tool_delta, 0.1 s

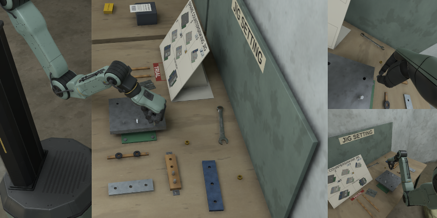R -39 1124 1090, 1 100 -1, 98 -1 -19, 0, tips 19 43 149, 22 66 151, 8 54 76, -14 52 68. Base. Camera 1223, 0 70 72, 100 0 0

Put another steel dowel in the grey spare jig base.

R531480505501501503501t502512497i502487495m500500500r500499500
